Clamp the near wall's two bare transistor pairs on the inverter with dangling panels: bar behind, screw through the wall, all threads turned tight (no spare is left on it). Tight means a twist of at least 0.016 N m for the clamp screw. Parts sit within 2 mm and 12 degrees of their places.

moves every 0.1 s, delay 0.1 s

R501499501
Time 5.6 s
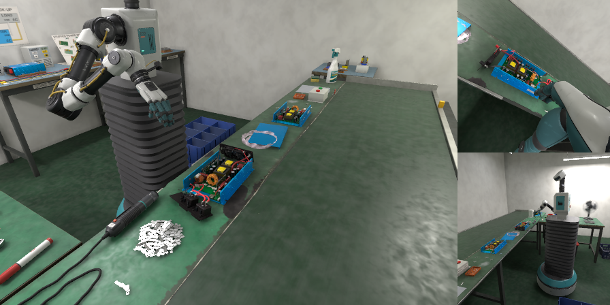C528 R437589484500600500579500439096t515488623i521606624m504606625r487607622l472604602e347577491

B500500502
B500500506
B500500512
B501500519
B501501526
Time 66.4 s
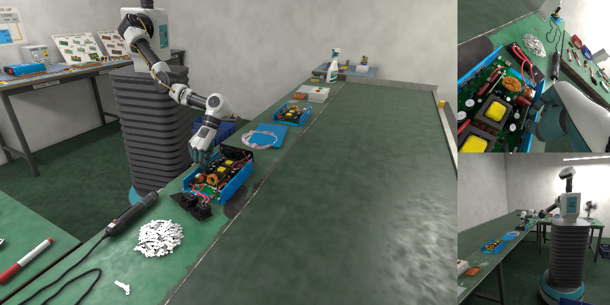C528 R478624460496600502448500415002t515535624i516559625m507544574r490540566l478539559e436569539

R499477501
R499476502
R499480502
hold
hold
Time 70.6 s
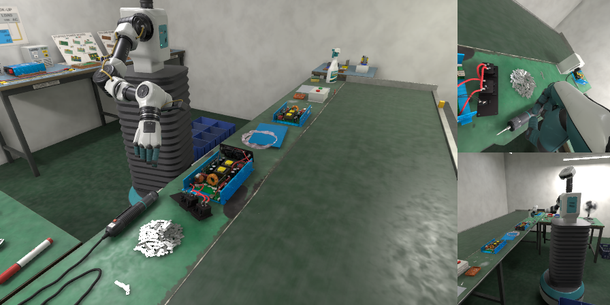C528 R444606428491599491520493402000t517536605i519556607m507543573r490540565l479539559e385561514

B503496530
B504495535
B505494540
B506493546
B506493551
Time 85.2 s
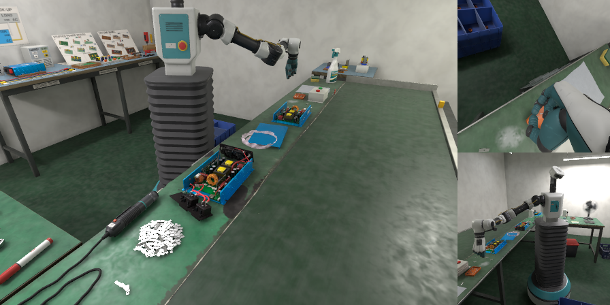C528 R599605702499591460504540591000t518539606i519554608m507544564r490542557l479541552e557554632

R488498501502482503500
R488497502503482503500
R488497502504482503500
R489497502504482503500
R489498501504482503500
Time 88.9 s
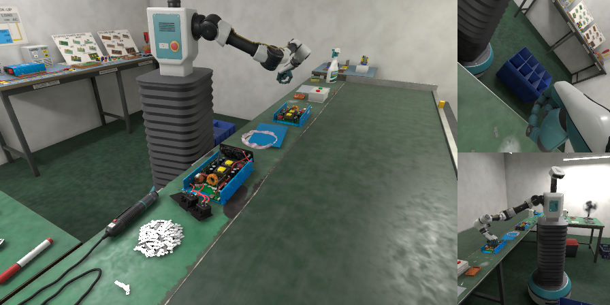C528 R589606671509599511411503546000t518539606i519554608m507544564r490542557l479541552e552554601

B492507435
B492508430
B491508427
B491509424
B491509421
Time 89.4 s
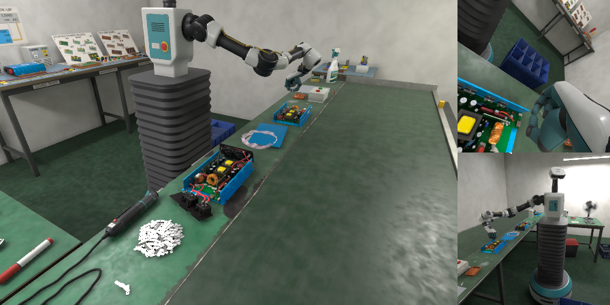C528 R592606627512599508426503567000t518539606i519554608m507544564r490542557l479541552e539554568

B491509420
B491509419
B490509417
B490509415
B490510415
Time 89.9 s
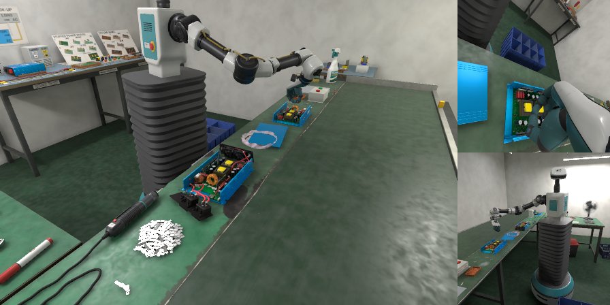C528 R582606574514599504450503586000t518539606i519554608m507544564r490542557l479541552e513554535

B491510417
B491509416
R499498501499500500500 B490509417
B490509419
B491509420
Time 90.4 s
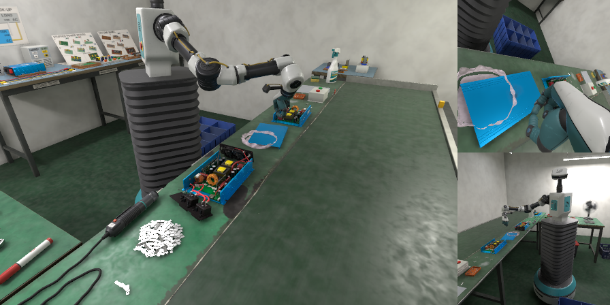C528 R554606526514599500480503598000t518539606i519554608m507544564r490542557l479541552e477554510

B492509424
B491508426
B491508428
B492508432
B493507435
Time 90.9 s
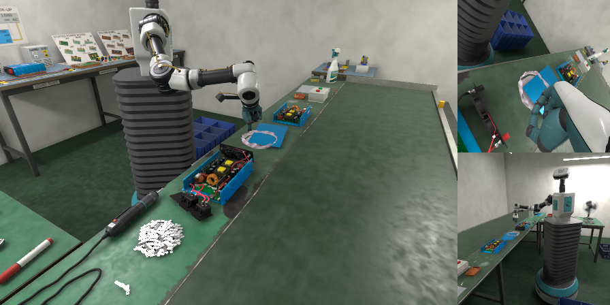C528 R517606491514599495509504600000t518539606i519554608m507544564r490542557l479541552e439554499

B493506440
B494506445
B494506449
B495505454
B495504460
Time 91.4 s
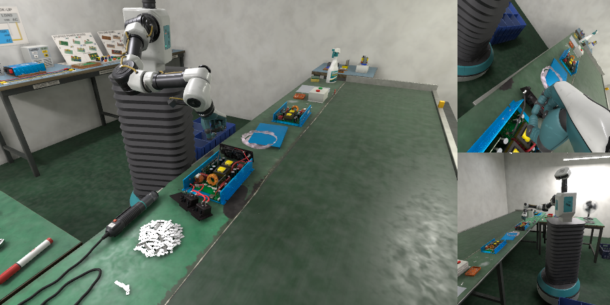C528 R483606473512599492531504595000t518539606i519554608m507544564r490542557l479541552e408554498

B496504465
B496503471
B497502477
B498502483
B499502488
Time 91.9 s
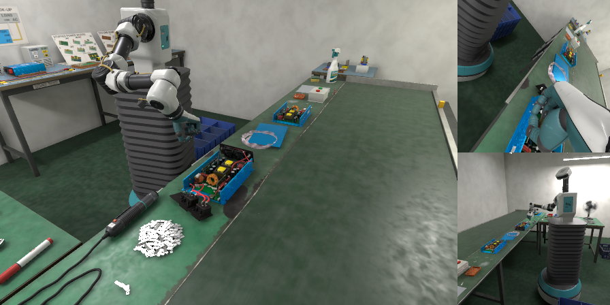C528 R462606466511599491543504590000t518539606i519554608m507544564r490542557l479541552e391554500

hold
hold
hold
hold
hold
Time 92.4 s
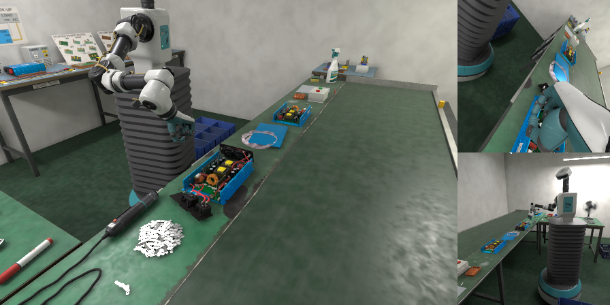C528 R459606466511599491544504589000t518539606i519554608m507544564r490542557l479541552e388554501

R502510503
R505522504500499500500
R507530505
R507529505500498500500
R506529505
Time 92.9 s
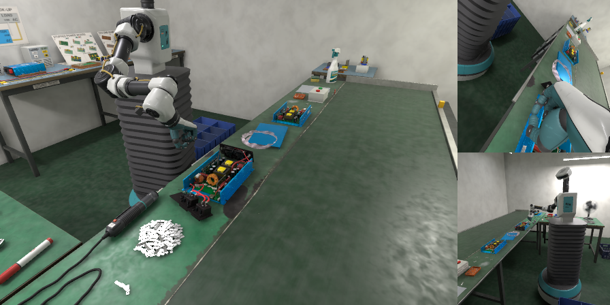C528 R460614466511599491544503590000t518539606i519554608m507544564r490542557l479541552e392560504

R507528505
R507529505499499500500
R506528504
R503520503499499500500
R501512502
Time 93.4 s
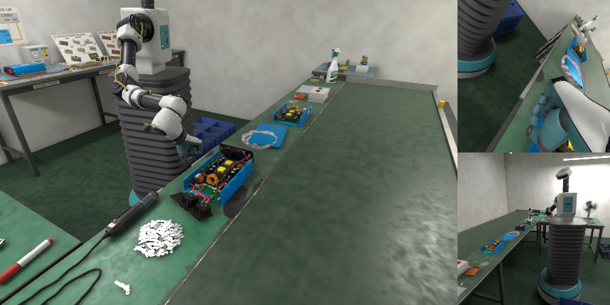C528 R464629468511599491542503591000t518539606i519554608m507544564r490542557l479541552e402567509

R500507502
R499506502
R499506501
R499505501
R499503502
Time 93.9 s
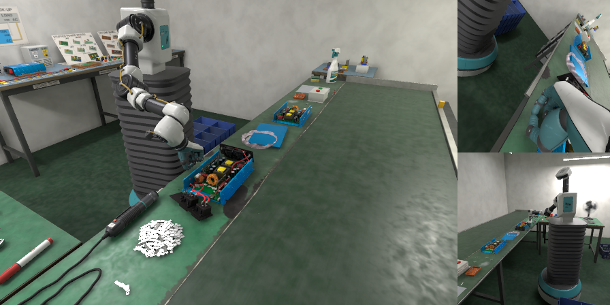C528 R464635468511599491541504591000t518539606i519554608m507544564r490542557l479541552e406569511

hold
hold
hold
hold
R500498501
R500499501
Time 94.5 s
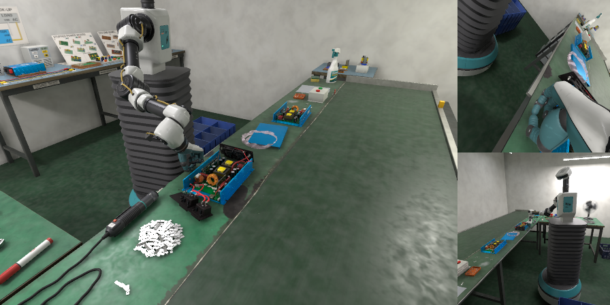C528 R464636468511599491541504591000t518539606i519554608m507544564r490542557l479541552e406569511

R500500502
R499500502
hold
R499499501500500499500
R499500502
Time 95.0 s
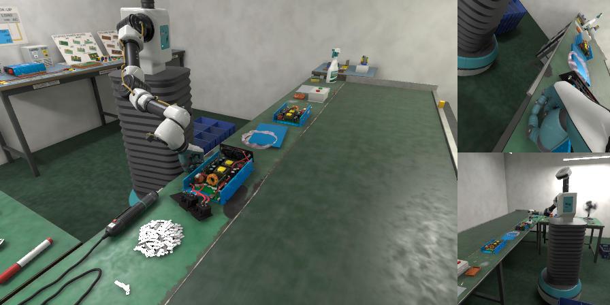C528 R464637468511599491541504591000t518539606i519554608m507544564r490542557l479541552e407569512

hold
R499498502
hold
hold
hold
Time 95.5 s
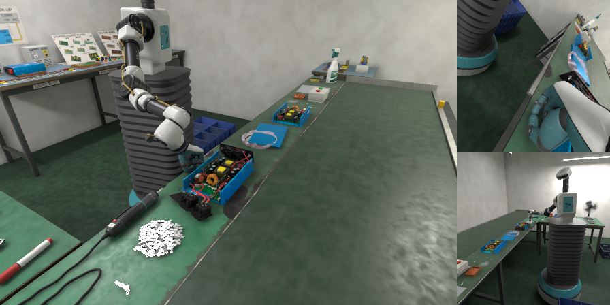C528 R464637468512599491541503591000t518539606i519554608m507544564r490542557l479541552e407569512

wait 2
Rt500503498i501497499
Rt500501499i500499499
Rt500499500i500501500
Rt500497500i499503500
Rt500496500i499504500
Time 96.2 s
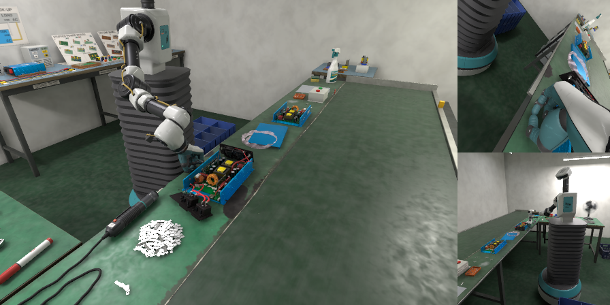C528 R464637468512599491541503591000t518539606i519554608m507544564r490542557l479541552e407569512

hold
Rt500499500i500502500
hold
hold
hold
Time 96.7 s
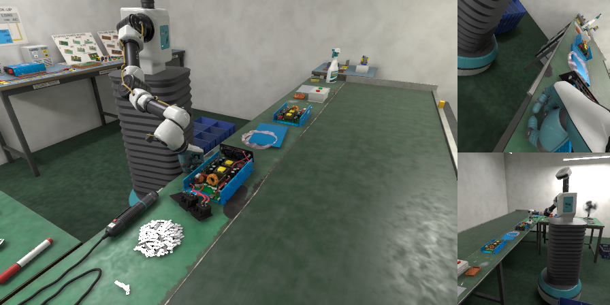C528 R464638468512599491541503591001t518535606i518558608m507544564r490542557l479541552e407569512

R499497501
R499495501
R499494501m500500502r500500501l500500501
R499493502m500499505r500498503l500500503
R499493502500501500500m500499507r500499506l500499503
R499492501500508500500m500500506l500500503
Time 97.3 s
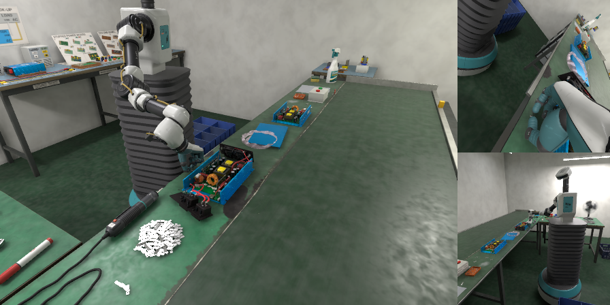C528 R464636468512599491541504591001t518535606i519558608m507544568r490540560l478541554e406569511

R499491501500514500500m500500504r500500504l500500502
R498490502500518500500l500500502
R499490502500519500500m500500502r500500502
R499490502500520500500
R500490502500519500500r500500501l501500501
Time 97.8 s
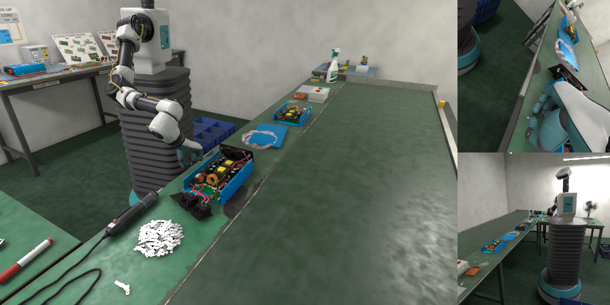C528 R464632468508599488564504577001t518535606i519558608m507543574r490540565l478540558e395569510

R500490502500519499500
R500491501500519499500l500499501
R500491501500519500500l500499501
R500491501500519500500
R500490502499519500500
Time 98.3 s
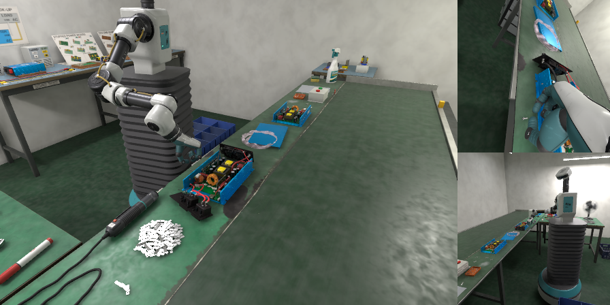C528 R464629468504599486585504552001t518535606i519558608m507543574r490540566l478539559e382564507

R500491502499519500500
R500492502500519499500
R500495501500519499500
R500497501500519500500
R500498501500519500500
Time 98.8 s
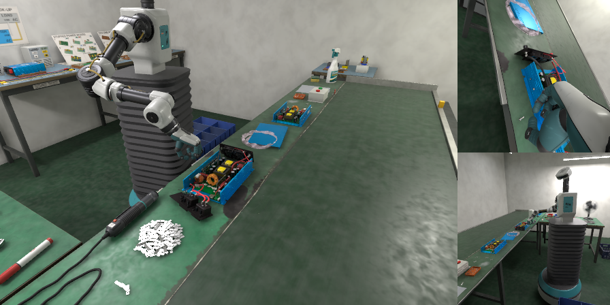C528 R464626468500599485598504521001t518535606i519558608m507543574r490540566l478539559e373559506

R500498501500519500500
R500498501500519500500
R500498501502519500500
R500499501504519499500
R500499500505519498500
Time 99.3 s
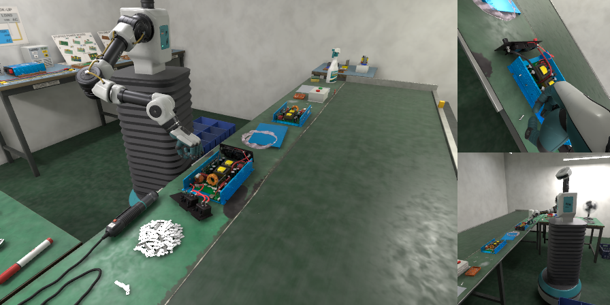C528 R464625468495599488599503488001t518535606i519558608m507543574r490540566l478539559e370561508

R500499500505518498500
R500498501503512499500
R500498501
hold
hold
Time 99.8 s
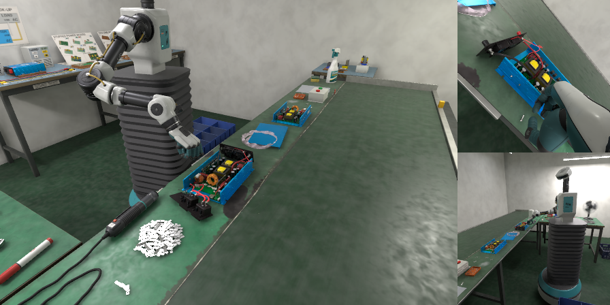C528 R464626468495600495595503468001t518535606i519558608m507543574r490540566l478539559e370563510

hold
hold
R500499500
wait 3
R501498501502507498500
R501498501504515497500
R500498501505519496500
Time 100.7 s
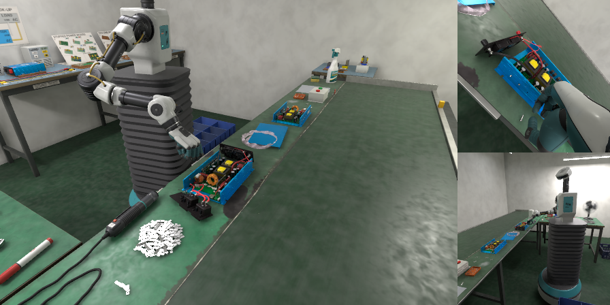C528 R464626468496600496594502466001t518535606i519558608m507543574r490540566l478539559e370564510

R499499501504519496500
R499499501504519496500
R499499501504519496500
R499498500504519495500
R499498500504519495500
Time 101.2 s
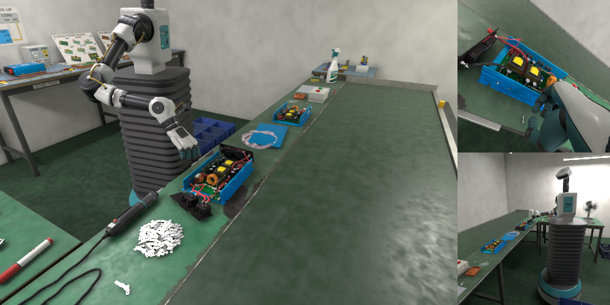C528 R464626468503600504578500437001t518535606i519558608m507543574r490540566l478539559e369566512

R499498501503519495500
R499499501503519495500
R499499501503519495500
R499499501502519494500
R499498501501519494500
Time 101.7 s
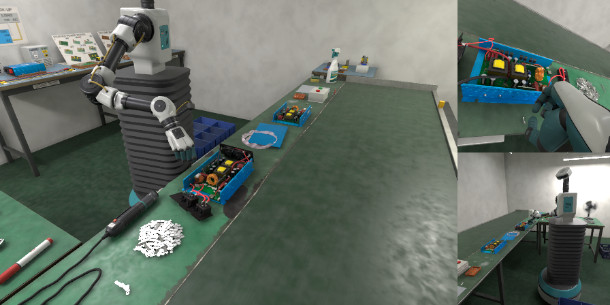C528 R464626468514599508553499415001t518535606i519558608m507543574r490540566l478539559e368570515

R499499502501519494500
R499499502501519494500
R499499502501519494500
R499499501500518494500
R499499501500518494500
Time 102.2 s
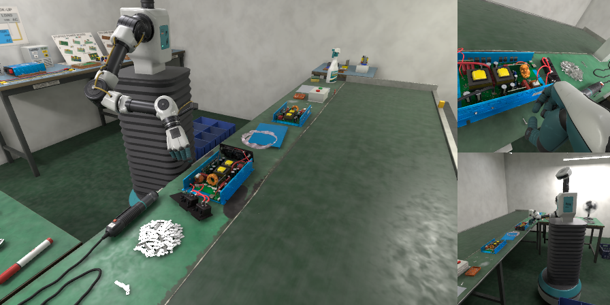C528 R464626468527596503521497402001t518535606i519558608m507543574r490540566l478539559e369576521

R499499502499519494500
R499499502499519494500
R500501503499519495500
R500503503498519495500
R500504503497519494500
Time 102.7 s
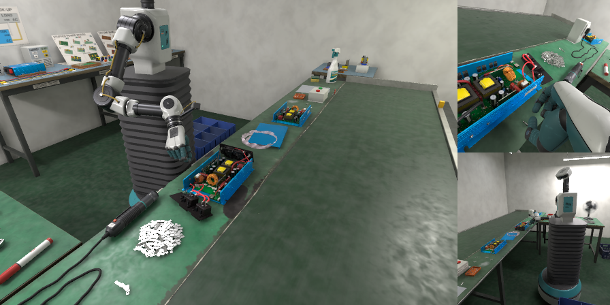C528 R463626468536593492488496401001t518535606i519558608m507543574r490540566l478539559e374584528

R499505502497519494500
R500504502497519495500
R500504502497519495500
R500504502497519495500
R500505502496519495500
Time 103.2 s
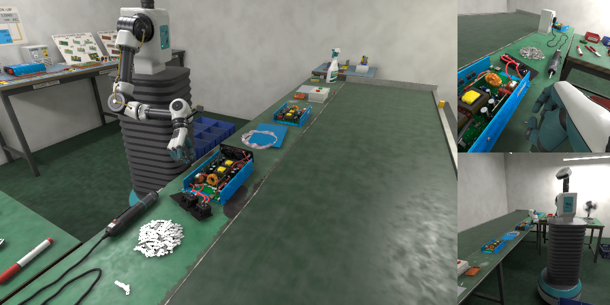C528 R463628468540588475456494410001t518535606i519558608m507543574r490540566l478539559e383593538

R501505503496519496500
R501504503496517497500
R501501502497511498500
R500500501498505499500
R499499501
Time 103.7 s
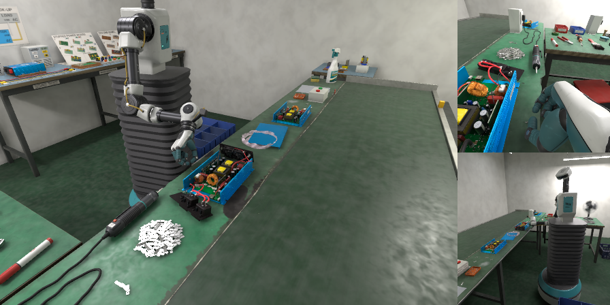C528 R464631468536584459432493427001t518535606i519558608m507543574r490540566l478539559e393596545

hold
hold
R500505500500496500500
R499511500500494500500
R499511500500495500500
